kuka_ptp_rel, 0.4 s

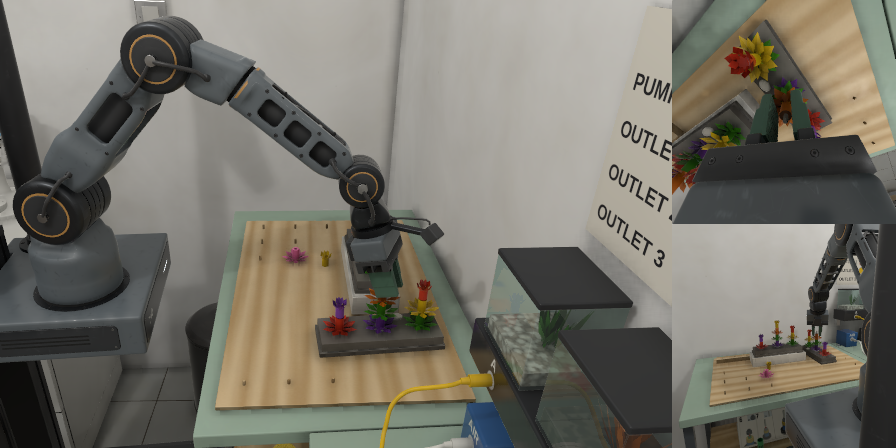R joints 12 33 95 -8 35 -159, 589 -128 124, 28 -14 -95, -46 -89 0, 19. Torso joints 521. Base. Camera 386 -848 613, 14 88 -45, 99 -14 3

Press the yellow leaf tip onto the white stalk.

PTP_REL {A1 -0.06, A2 -1.09, A3 0.05, A4 0.17, A5 1.00, A6 -0.16}
GRIP(28.3)
